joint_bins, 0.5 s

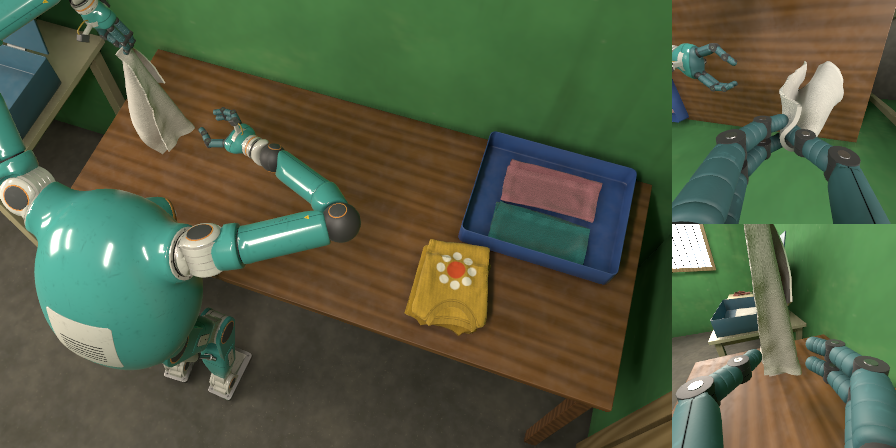R joints 81 86 -74 130 -155 -10 -30, 436 -57 294, 30 94 -17, 95 -31 0, 45, tips 0 -32 145, 12 31 147, -12 31 147. L joints 154 68 -107 82 -41 90 129, 466 155 495, 11 -28 -95, 9 96 -27, 0, tips 0 8 146, 12 -3 147, -12 -4 147. Torso joints 453. Base. Camera -439 -794 1775, 42 18 -89, 34 -94 -3

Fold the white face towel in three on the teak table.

128 128 128 128 128 128 128 92 128 128 128 128 128 128 128 128 128 128 128 128 128 128 128 128 0 128 128 128 128 128 128 128 128 128 128 128 128 128
